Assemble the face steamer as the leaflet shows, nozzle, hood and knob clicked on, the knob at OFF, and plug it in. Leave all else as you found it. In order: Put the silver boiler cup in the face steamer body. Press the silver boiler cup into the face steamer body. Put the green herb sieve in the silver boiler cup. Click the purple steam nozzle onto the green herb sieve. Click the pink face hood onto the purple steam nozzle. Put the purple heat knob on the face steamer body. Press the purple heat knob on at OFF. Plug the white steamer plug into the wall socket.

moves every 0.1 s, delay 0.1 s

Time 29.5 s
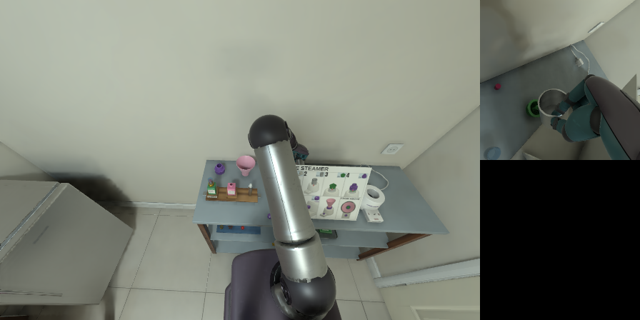C549 R580669399507599491595497532000t515540623i518551625m506545563r490543556l478542551e519566328 E500549

R563483496510498499500
R563483495509499499500
R563484494508499499500
R563483493508499499500
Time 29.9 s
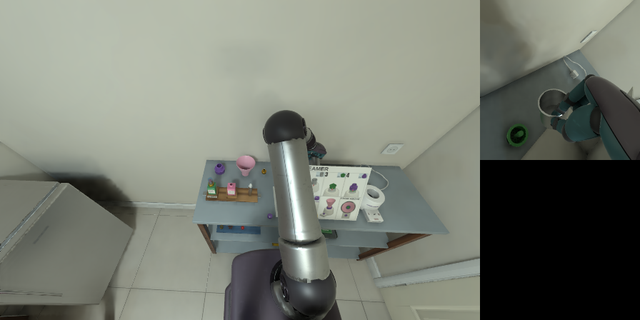C549 R602664399508600502594492533000t515540623i518551625m506545563r490543556l478542551e531562328 E500549

R562483492508499499500t509518493i502482492
R562483492508500499500
R562483491508500498500
R562483491507500498500
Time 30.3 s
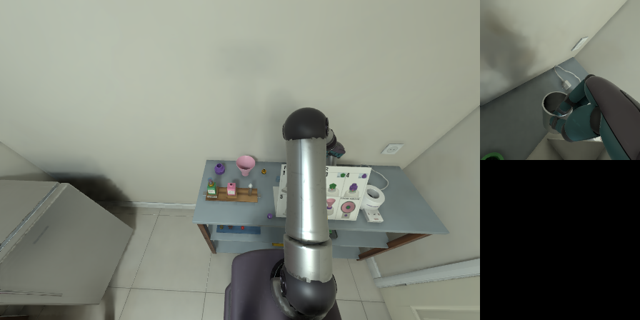C549 R619659397508599509594489533000t520540624i517551625m506545563r490543556l478542551e540561327 E500549

R562483489507499498500t499515493
R561483487508499498500t494513494
R561483484508500498500t490513495i503482492
R559483482509500498500
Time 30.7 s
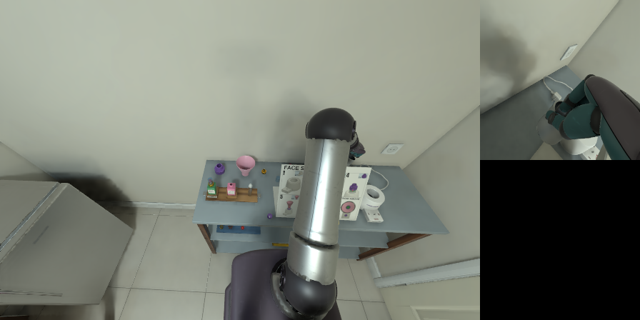C549 R639654395510598517593485533000t527544622i517549625m506545563r490543556l478542551e553560325 E500549

R558484478510501498500
R557486474511501498500t490515494i503481491
R555490468512502497500
R552496463513502498500
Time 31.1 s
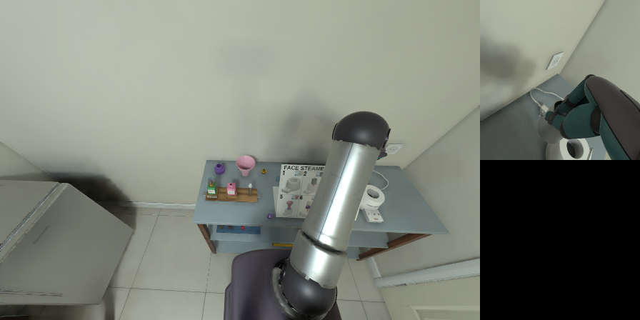C549 R657650389512596527593480530000t527543623i518548625m506545563r490543556l478542551e566558319 E500549

R545506457514503498500
R537517453516503499500
R525530453516503500500e535509482
R515540455516502502500e534515487
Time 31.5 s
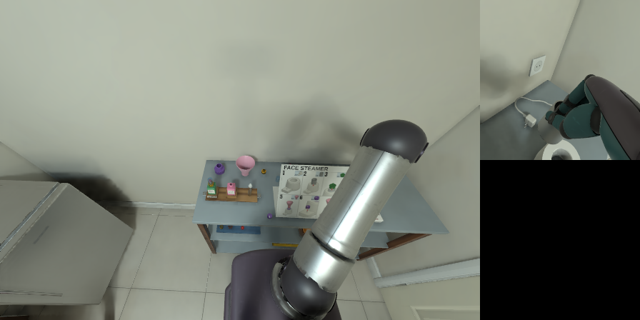C549 R671652376515590541594474524000t527543623i517548625m506545563r490543556l478542551e578558312 E500549

R505547460514501503500e532520492
R498550464513501503500
R494544471511500503500
R493536477509500502500
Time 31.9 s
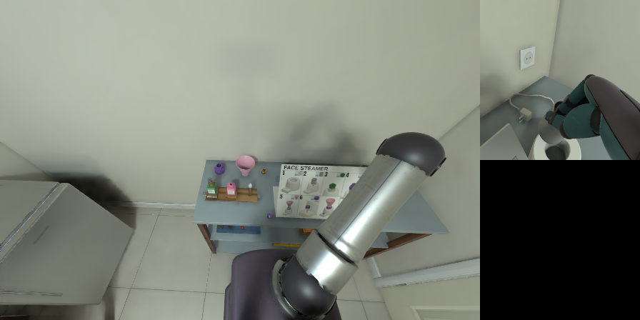C549 R674667365513583554595473518000t527543623i517548625m506545563r490543556l478542551e589563308 E500549

R495522485
R497511492503500501500
R498503497
hold
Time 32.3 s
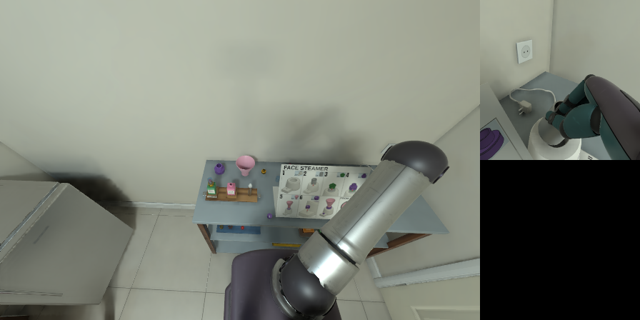C549 R672674361512580559595474517000t527543623i517548625m506545563r490543556l478542551e594568308 E500549

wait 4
R498498499
hold
hold
hold
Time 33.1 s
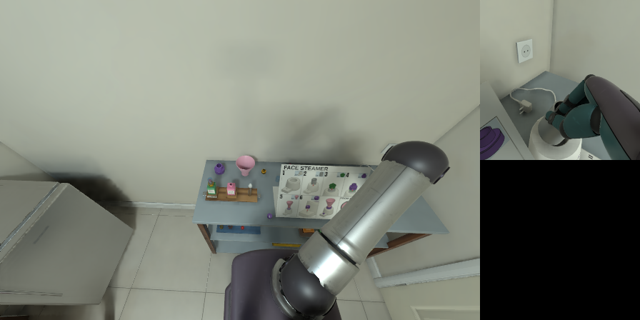C549 R672674361511580559595474517000t527543623i517548625m506545563r490543556l478542551e595569307 E500549

R499499499498498499500
R499500499497496497500
R499500499496495496500
R499500499496494496500
R500500500496493496500
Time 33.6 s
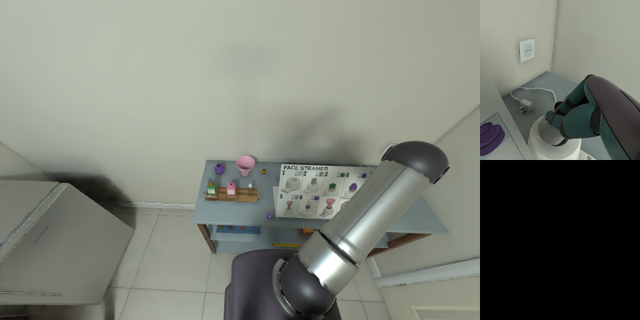C549 R672674361511581557594472521000t527543623i517548625m506545563r490543556l478542551e595569308 E500549

R500500500496493496500
R500500500496493496500
R500500500496493495500
R500499500496493495500
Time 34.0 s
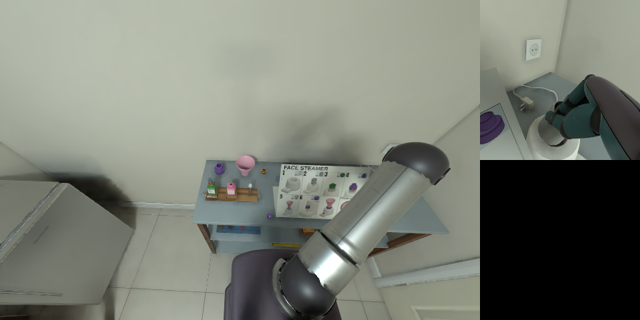C549 R672675361511583554591470529000t527543623i517548625m506545563r490543556l478542551e595569307 E500549

R500500499496493495500
R500499499496494496500
R499500499495493496500
R499500500495493496500
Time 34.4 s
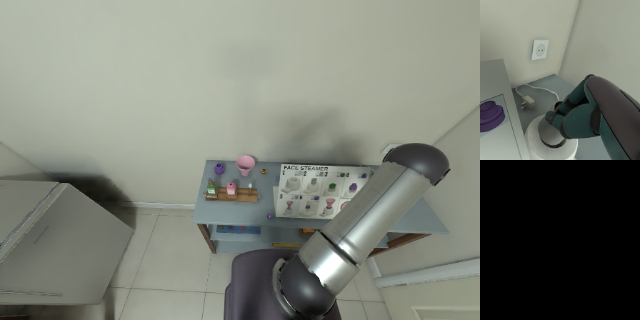C549 R673675361511585551587467537000t527543623i517548625m506545563r490543556l478542551e596570307 E500549

R499500500496493496500
R500500500496493496500
R500500500496493496500
R499500500496493495500
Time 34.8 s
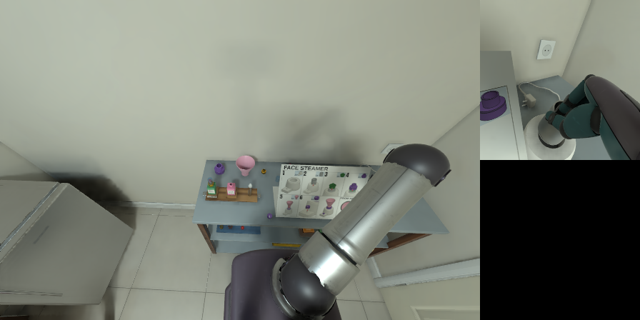C549 R673676361511587548582465545000t527543623i517548625m506545563r490543556l478542551e596570307 E500549

R499500500496493495500
R499500500496494495500
R499500500495494496500
R499500500495493496500
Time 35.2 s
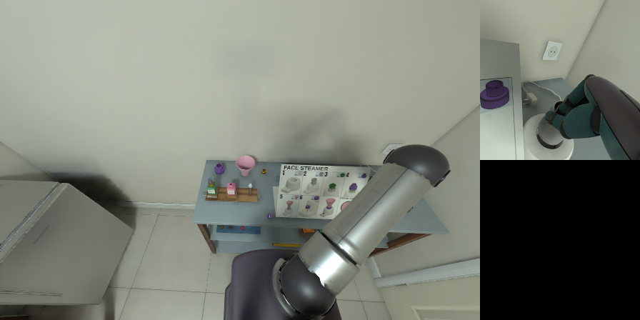C549 R673676361512589544577464552000t527543623i517548625m506545563r490543556l478542551e597571307 E500549

R500500500495493496500
R500500500496493496500
R500500500496493496500
R499500500496493496500
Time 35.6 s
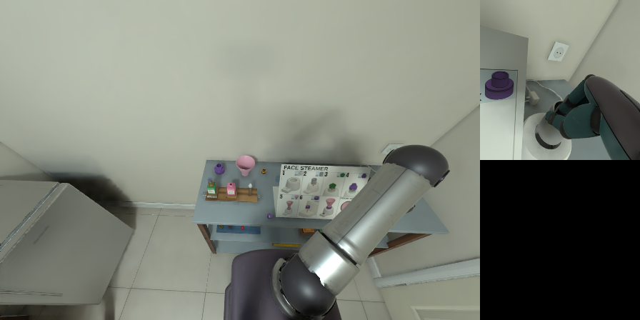C549 R673677362513591540571463561000t527543623i517548625m506545563r490543556l478542551e597572307 E500549

R499500500496494496500
hold
R499499499499498498500
hold
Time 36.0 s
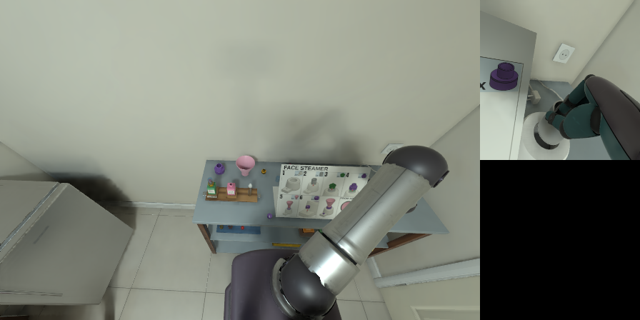C549 R673677362514592537566463566000t527543623i517548625m506545563r490543556l478542551e597572307 E500549

hold
hold
R500503501498500500500
R500507502497500500500
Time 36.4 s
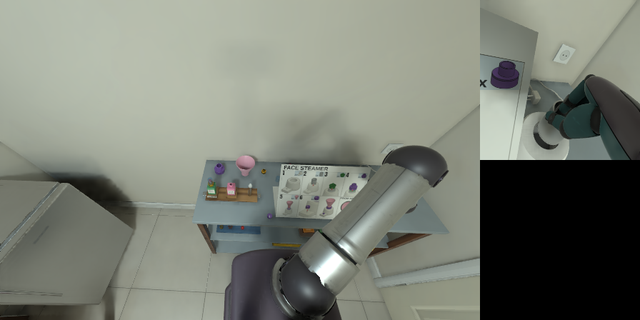C549 R673677362514592537565463566000t527543623i517548625m506545563r490543556l478542551e597572308 E500549

R500512502
R499515501498500500500
R499517500
R499518499
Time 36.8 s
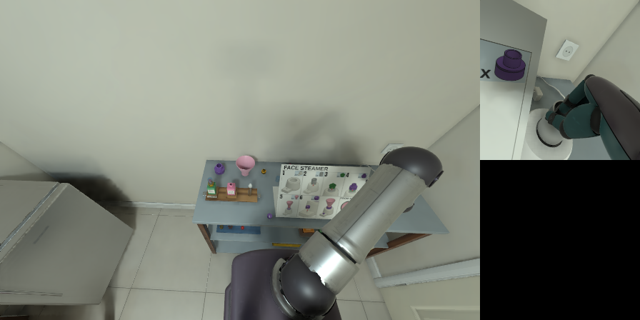C549 R674681362514593534565465568000t527543623i517548625m506545563r490543556l478542551e598574309 E500549

R499519499
R499519499
R499518499
R499517499
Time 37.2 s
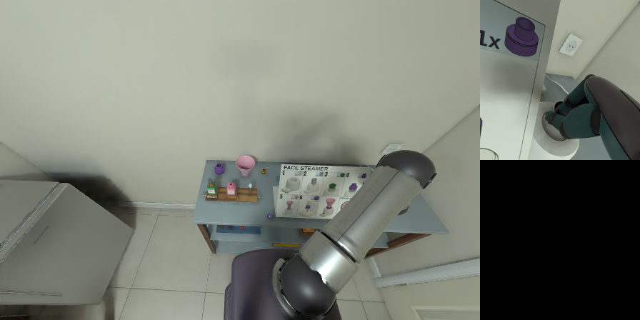C549 R673688362514593534565466568000t527543623i517548625m506545563r490543556l478542551e599579310 E500549

R499512499
hold
hold
hold
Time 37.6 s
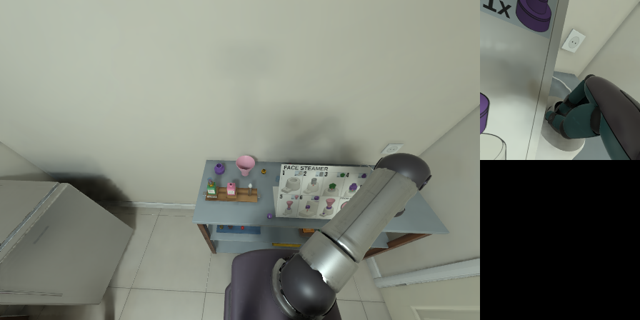C549 R673692362514593534565465568000t527543623i517548625m506545563r490543556l478542551e601582311 E500549

hold
Rt492513495i503485493m500500501r499500501l500500501
R499499498t492502499i501497498m500499505r500499504
Rt490490501i499511500m500499506r500498509l501498505
Rt489486502i498515501m500498508r500499506l501497507
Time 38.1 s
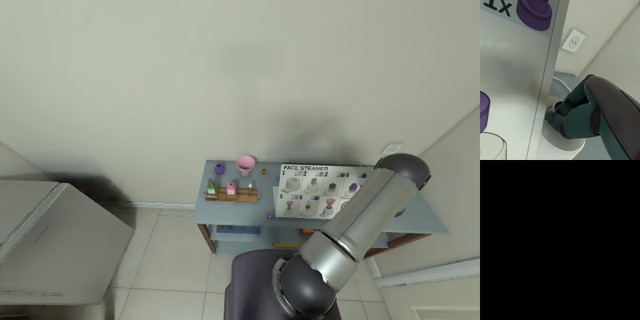C549 R673692362514593534565465568000t527543623i517549625m506544566r490542558l478542552e601582312 E500549

Rt488485502i498515501m500499507
Rt488488501i498512500m500499504r500500502
Rt489489501i500504500m500500502r500499503l500500502
Rt490490501i500499500m500500501
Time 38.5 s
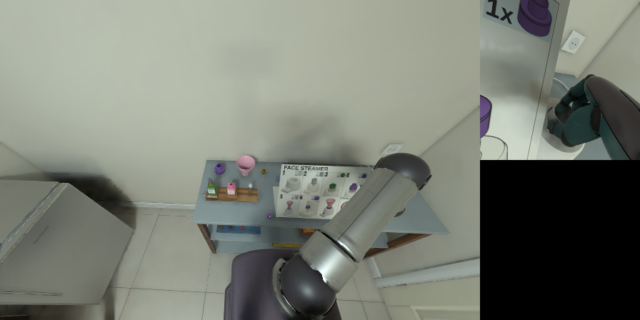C549 R673691363514593535565465568007t517533623i515566625m506543573r490541564l479539558e601582312 E500549

R500503497t492491501
R500503495t492491501
R500503493t498501500i500495499
R499503492t501510497i502488496m500500497r500500497l501501498
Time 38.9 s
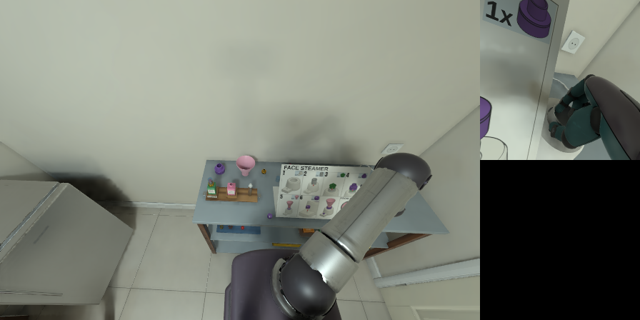C549 R673691362514593535565465567006t515532623i515563625m506543574r490540566l478539559e601582311 E500549

R499502492t502517495i503482494
R499500493t499495502i499504501m500501501r500500501l500500501
R499493494t498490503i498510503m500500502r500500502l500500502
R498485495t497488503i498512503
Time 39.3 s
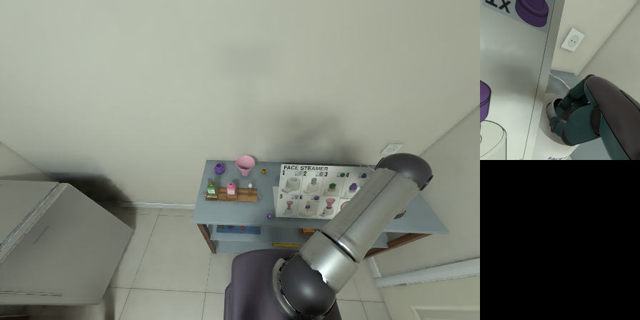C549 R673691361514593534565465568000t517537623i516557624m507543573r490540565l479539559e601582311 E500549

R498474495500501500500t497482502i499512501m500500501
R498460497500504501500t499490500i500507500
R501451503500509503500t500496500
R505449513499515505500t501502500
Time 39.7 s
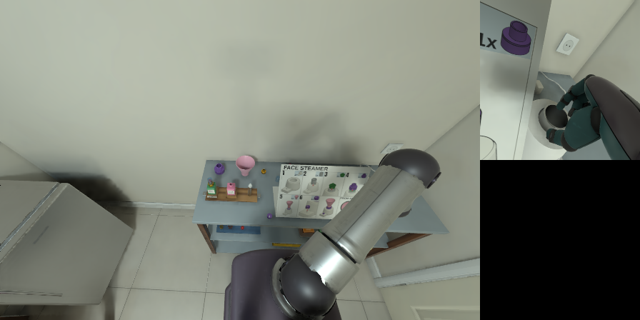C549 R673683359514593534567466566021t514520625i515570626m507543574r490540566l479539560e599576309 E500549

R510452523499520506500t501503500
R514457531499523506500
R515462536499524506500
R513468540499525506500
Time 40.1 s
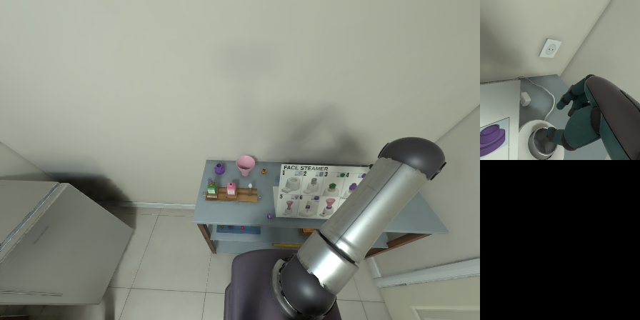C549 R677669366515594530581471551019t515523625i515570625m507544574r490540566l479539560e592567308 E500549

R505475544499525506500
R494482546499525507500
R480488547498524507500
R467494547498524507500e466516538
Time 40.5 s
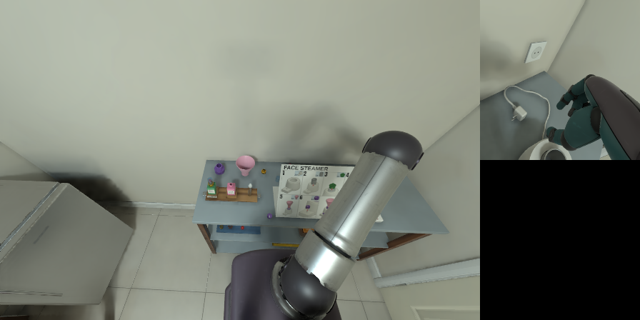C549 R677661382515596524595479524019t515523625i515570625m507544574r490540566l479539560e584569317 E500549

R455500543498524507500e461517537
R445506539499524506500e458518536
R438512534499524505500
R434516528500523504500
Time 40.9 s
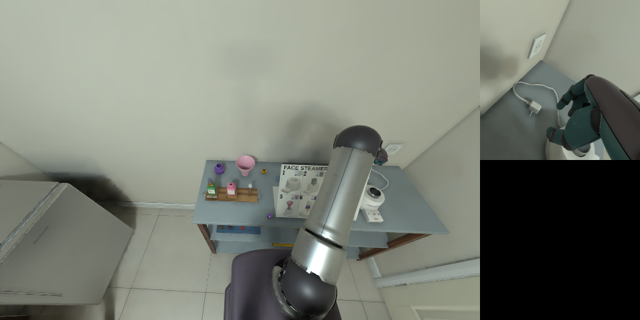C549 R662663395513597519599487499019t515523625i515570625m507544574r490540566l479539560e571574328 E500549

R432520521501523504500
R431523514502523504500
R431525508503524504500
R431526501503524504500
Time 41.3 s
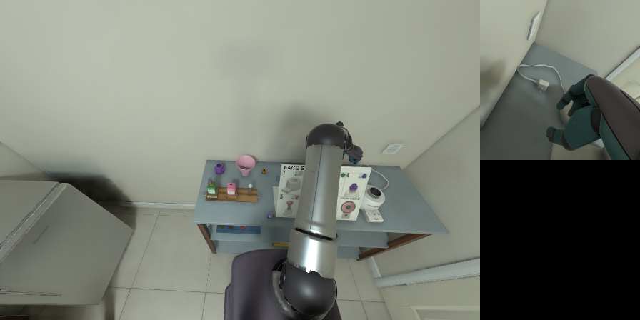C549 R644668400513598518597491477019t515523625i515570625m507544574r490540566l479539560e561577335 E500549

R432527496503524503500
R433527491504524503500
R435528489504524503500e469510508
R436530489504525503500
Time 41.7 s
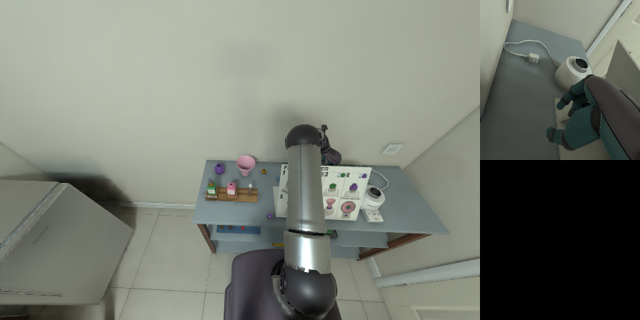C549 R620678399515597518586496450019t515523625i515570625m507544574r490540566l479539560e545582339 E500549

R439533491503524502500
R442537494502523502500
R450535497501520501500
R461530499500515501500
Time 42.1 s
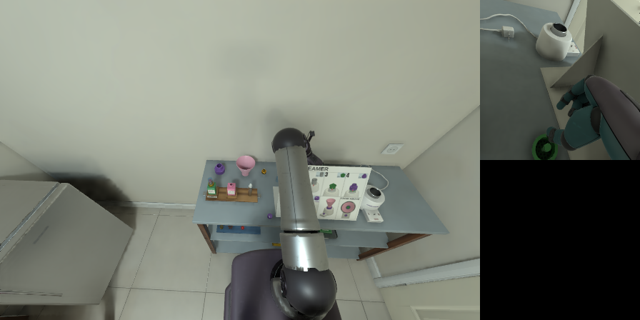C549 R604688397517597518573499431019t515523625i515570625m507544574r490540566l479539560e539586341 E500549

R474521499500510501500
R486512499
hold
hold
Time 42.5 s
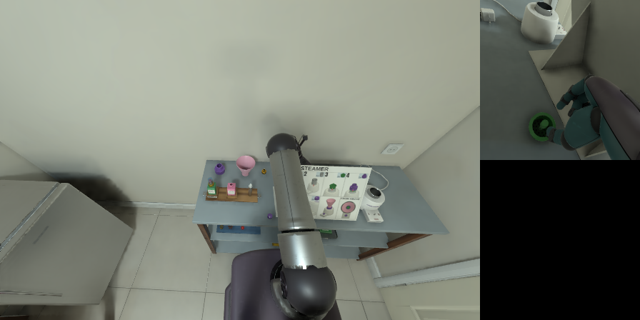C549 R595694397519597516564500424019t515523625i515570625m507544574r490540566l479539560e535593343 E500549

hold
R500500499500500500500
hold
R501504500
R502511501
R503518501t500504499i500497499
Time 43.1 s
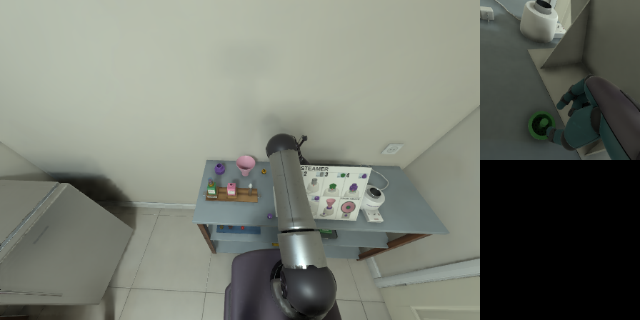C549 R595695397519597515564500423019t515523625i515570625m507544574r490540566l479539560e535594344 E500549

R504523502t501509498i501492498m500500498r500500499l500500499
R504524502t500504499i500497499m499500500r499500500l500499500
R504522502t501507498i501493499m500500498r500500498l500500498
R503517501t500511497i501489498m500500497r500500497l501500497
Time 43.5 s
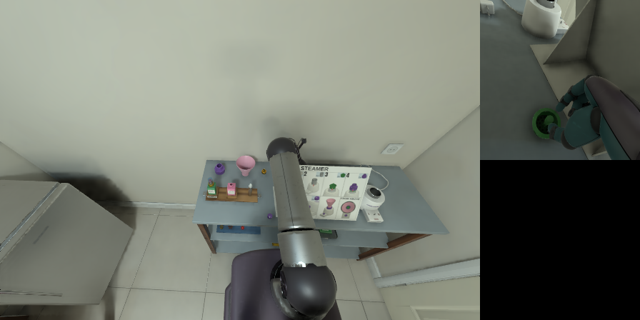C549 R596703398519597515564500423010t516529623i516565624m506543573r490540565l478539559e537601345 E500549

R502510500t501513497i502487497
Rt499497501i499503501m500500502r500500502l500500502
Rt499490503i498510503m500500502r500500502l500500502
Rt499498501i499502501m500500503
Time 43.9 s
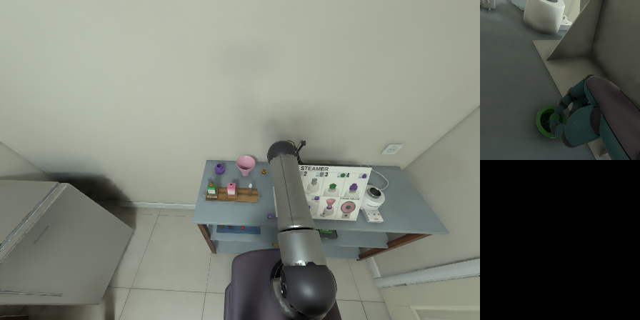C549 R597706399519597516564500423002t516535622i517559623m506543571r490540563l479539557e537603346 E500549

Rt501508498i501491498m500500498r500501498l501500498
Rt502518495i503482494m500500497r500500497
Rt500502501i500498501m500500501r500500501l500500501
Rt500499501i500501501
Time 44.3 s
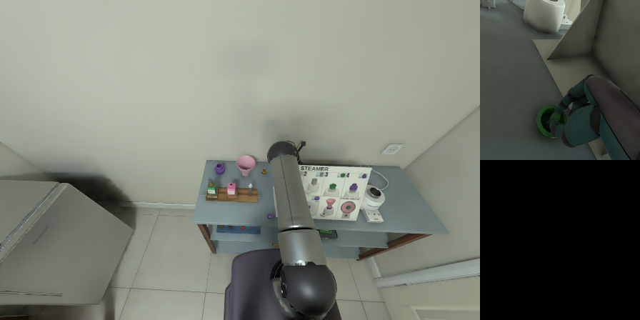C549 R597706398519597515564500423001t516535623i516559624m507543571r490540563l479539557e537603346 E500549

Rt500505498i500495498m500500501r500501500l500500501
Rt501513495i502487494m500500497r500500497l501500497
Rr500500497l501500497
Rt501514496i502487496m500500497r500500497
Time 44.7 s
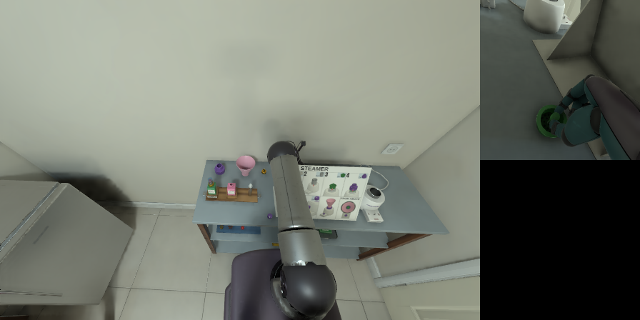C549 R597706398519597515564500423001t515535623i516559624m507543572r490541564l479539558e537603346 E500549

Ri502488496m500500497r500500497l501500498
Rt502513496m500500497l500500498
Ri502487495m500500497r500500497l500500498
Rt502513495m500500497l500500498
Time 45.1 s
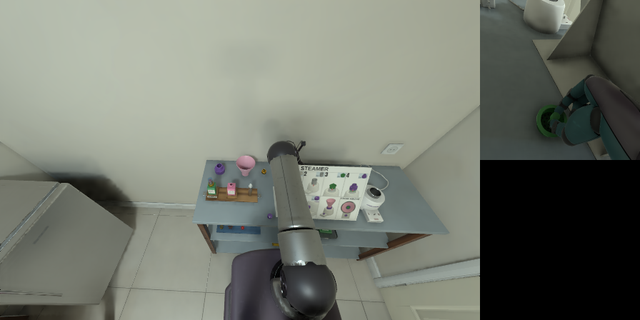C549 R597706398519597515564500423000t515536623i516559624m507544568r490540560l479539555e537603346 E500549

hold
Rm500500497r500501498l500501498
hold
hold
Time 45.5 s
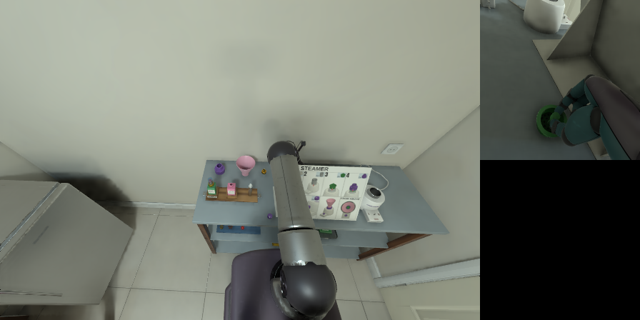C549 R597706398519597515564500423000t515536623i516559624m507544565r490541558l479540552e537603346 E500549

R501499500m500501499r499501499l500501499
hold
hold
R501500499r500502499l500501499
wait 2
R508489499501498500500
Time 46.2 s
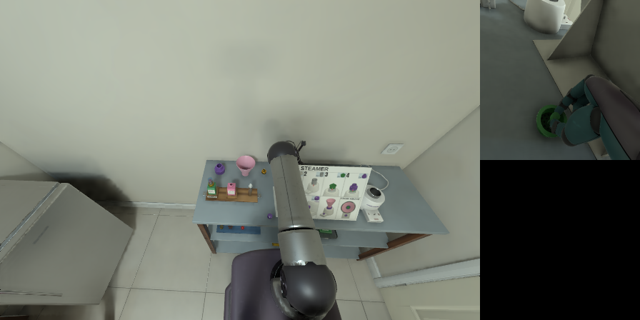C549 R597706399519597515564500423001t515536623i516559624m507545563r490543556l478542551e538604346 E500549

R516477499501495501500
R529463498502492501500
R540455497502489502500
R551453496502487501500
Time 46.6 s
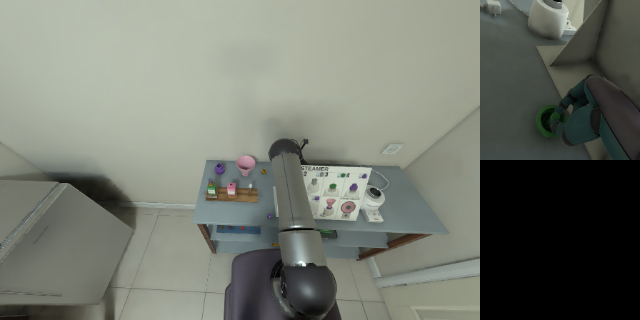C549 R601701399517597517567501426001t515536623i516559624m507545563r490543556l478542550e539599345 E500549

R559455496502485501500
R564460498502485500500
R567464501502485499500e539481489
R568467505502485499500
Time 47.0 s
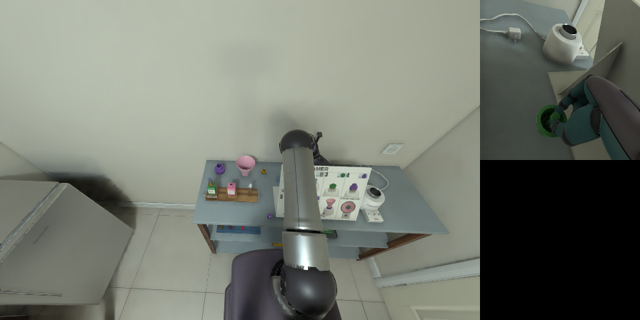C549 R617687398513597522578504437001t515536623i516559624m507545563r490543556l478542550e546587341 E500549

R569467509502484499500
R568467511502484499500
R568466511501484498500
R568466504501485498500
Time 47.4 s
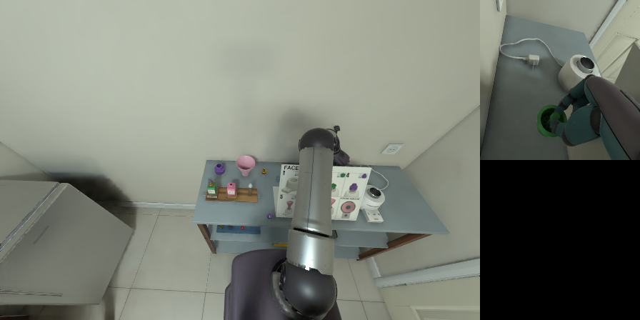C549 R639677401510596525587504451001t515536623i516559624m507545563r490543556l478542550e560584338 E500549

R567468494500486498500
R564471478499488498500
R558475464498490499500
R551482451498492499500
